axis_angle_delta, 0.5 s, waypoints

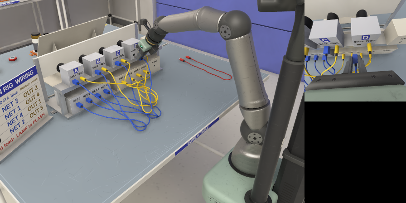R 652 -22 179, 62 2 -79, 3 -100 -1, 15. Base. Camera -270 861 752, 58 -60 -54, -73 -68 -2

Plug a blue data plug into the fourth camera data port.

position: 1.2 -1.5 -0.6; rotation: -0.29 0.13 -0.95 1.6; gripper: 0.0
